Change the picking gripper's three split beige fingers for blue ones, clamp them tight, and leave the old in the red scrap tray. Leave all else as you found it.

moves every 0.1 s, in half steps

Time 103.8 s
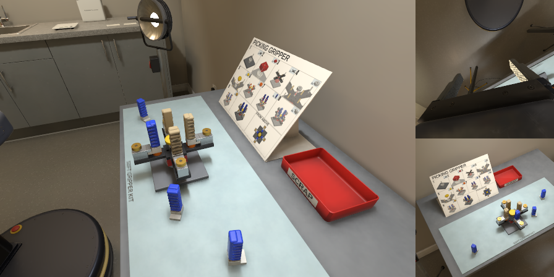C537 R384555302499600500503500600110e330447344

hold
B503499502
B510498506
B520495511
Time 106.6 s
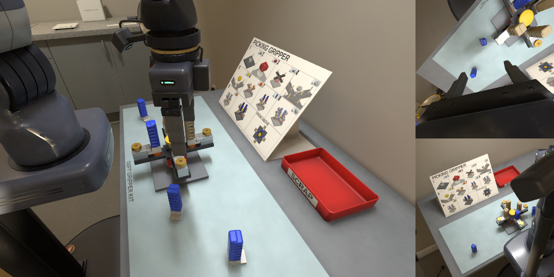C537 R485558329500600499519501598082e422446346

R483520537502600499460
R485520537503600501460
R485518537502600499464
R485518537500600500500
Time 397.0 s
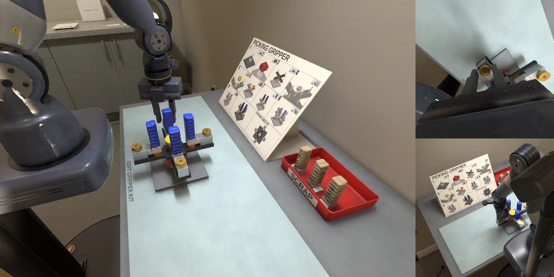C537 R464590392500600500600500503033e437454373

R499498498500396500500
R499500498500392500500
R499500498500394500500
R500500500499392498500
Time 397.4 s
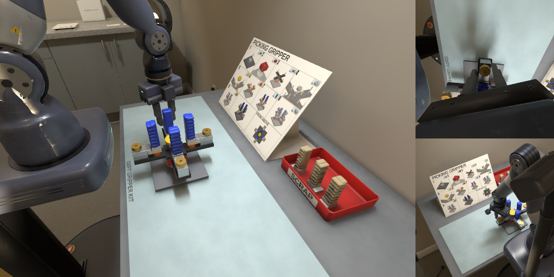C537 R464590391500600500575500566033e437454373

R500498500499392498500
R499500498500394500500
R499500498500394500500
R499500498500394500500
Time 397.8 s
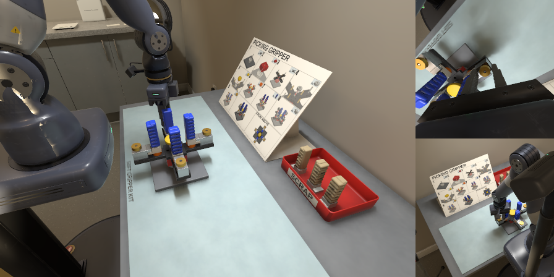C537 R464590391500600500494500600033e437454373

R499498498500394500500
R499498498500394500500
R499500498500392500500
R500500500499394498500
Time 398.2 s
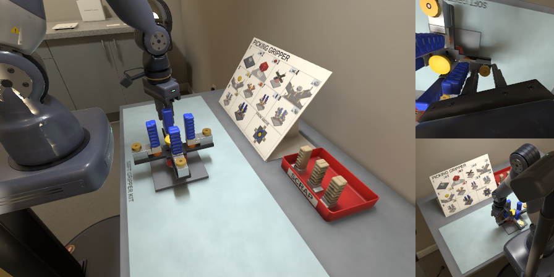C537 R464590391500600500423500564033e437454373

R502500499499394498500
R499498498500394500500
R499498498500394500500
R499500498499392498500
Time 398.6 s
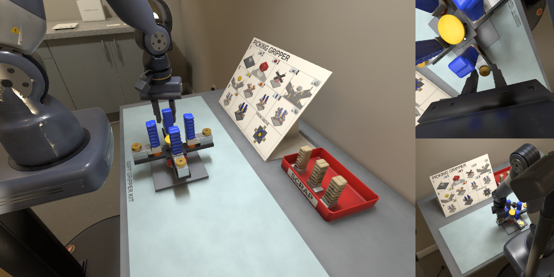C537 R464590392500600500400500490033e437453373

R499500498499392498500
R499500498500394500500
R499498498500394500500
R500500500500392500500
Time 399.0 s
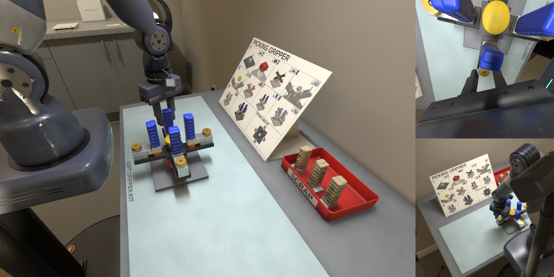C537 R464590391500600500439500421033e437453373

R500500500499400498500
R501500497499438498500
R499498498500478500500
hold
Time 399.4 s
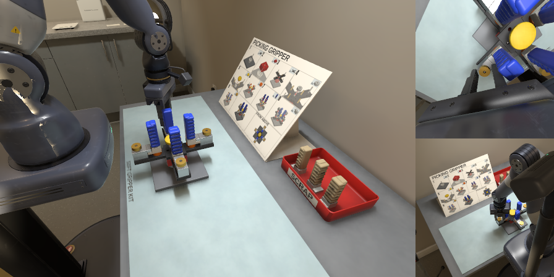C537 R464590391500600500482500402033e437454373

R500500500500502500467
hold
hold
hold
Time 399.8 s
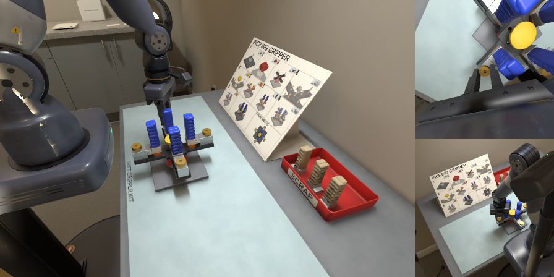C537 R464590392500600500482500402024e437454373

R499498498500506500500
R499498498500542500500
R499498498500580500500
R499498498500598500500
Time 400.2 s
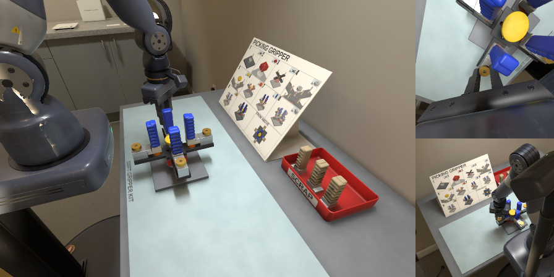C537 R464590392500600500453500412024e437454373

R499498498502600499500
R499498498502600499500
R499498498500600500500
R499498498500602500500
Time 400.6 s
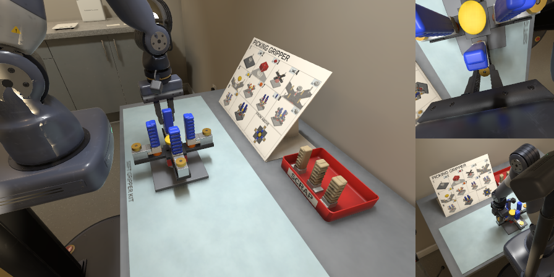C537 R464590392500600500408500460024e437454373

R499498498503600501500
R499498498503600501500
R499498498500602500500
R499498498501600502500
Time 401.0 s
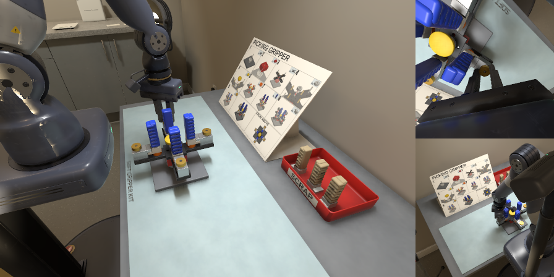C537 R464590392500600500410500543024e437454373

R499498498501600502500
R499498498501600502500
R499498498501602502500
R499498498500602500500
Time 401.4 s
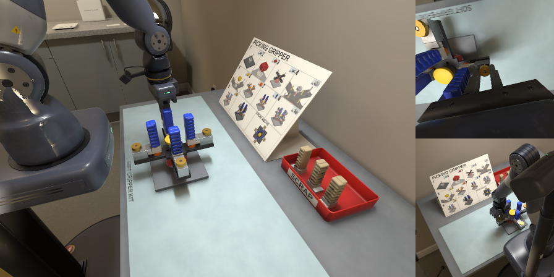C537 R464591392500600500455500589024e437454373

R499498498502602499500
R499498498502602499500
R499498498503600501500
R499498498503600501500
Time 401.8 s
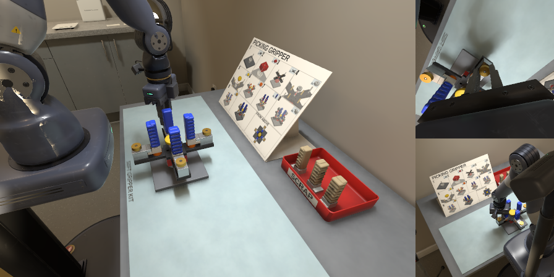C537 R464591392500600500538500592024e437454373

R499498498500596500500
R499498498500574500500
R499498498500550500500
R499498498500540500500
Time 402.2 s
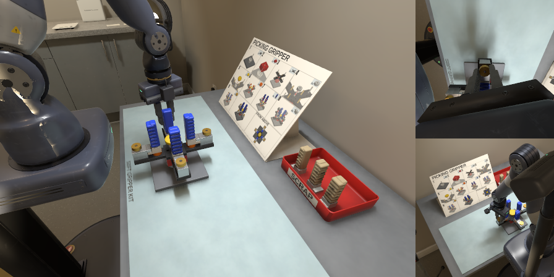C537 R464591391500600500582500558024e437454373

R499498498500536500500
R499498498500528500500
R499498498500518500500
R499500498500498500500
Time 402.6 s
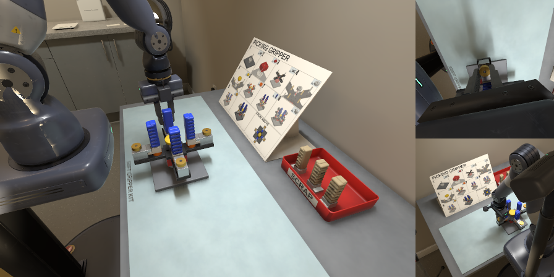C537 R464591391500600500591500542024e437454373

hold
hold
hold
hold
R499500498500498500510
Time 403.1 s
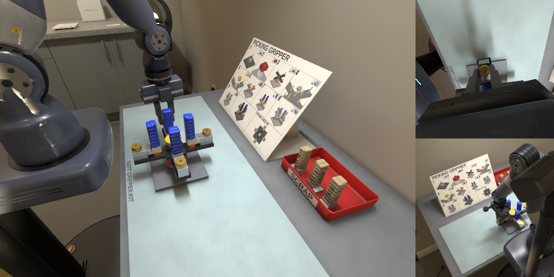C537 R464591391500600500590500544023e437454373

hold
hold
hold
R500496500
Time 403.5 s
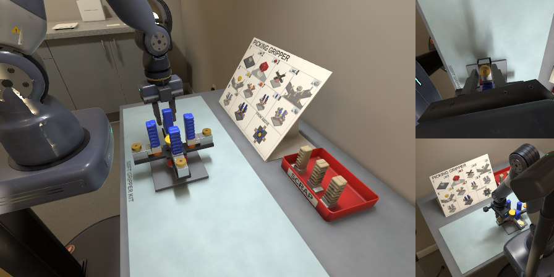C537 R464591391500600500590500544033e437454373

R500472500
R499442498502500499500
R498410496502496499500
R497392497500488500540
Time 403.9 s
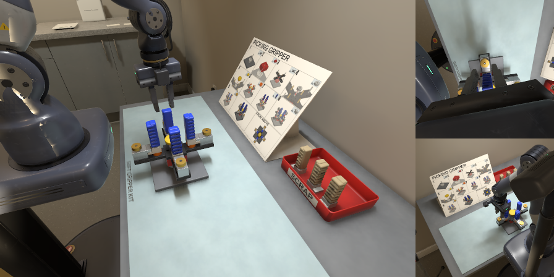C537 R464576391501600500589499546034e427449366

R491398493500456500540
R486420488498422501540
R484434487498402501533
R481446486500400500500
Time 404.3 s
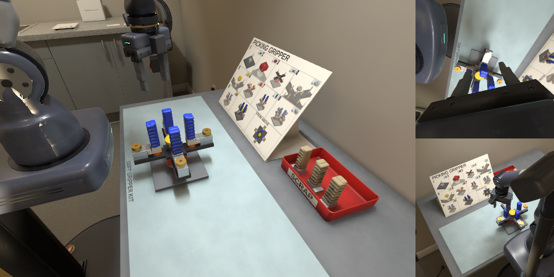C537 R461560390500600500556500583065e409445354

R484458487500412500500
R487466490498428501500
R493482494498460501500
R498494496500486500500
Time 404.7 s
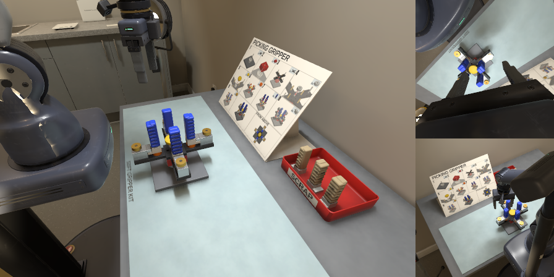C537 R458553388500600500507500600080e402445349

hold
hold
hold
hold
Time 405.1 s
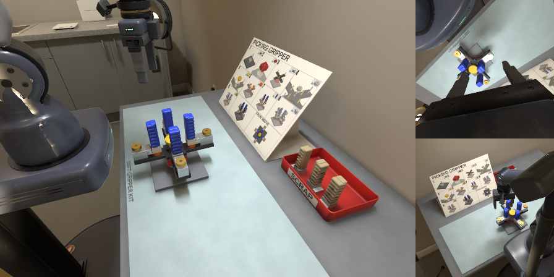C537 R458553388500600500506500600080e402445348

hold
hold
hold
hold
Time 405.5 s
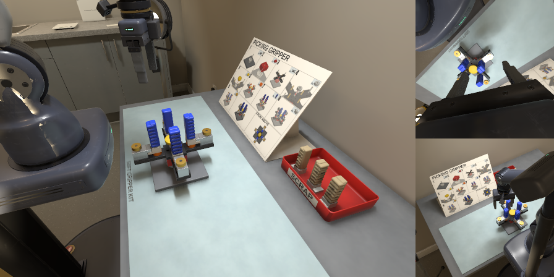C537 R458553388500600500507500600080e402445348

done
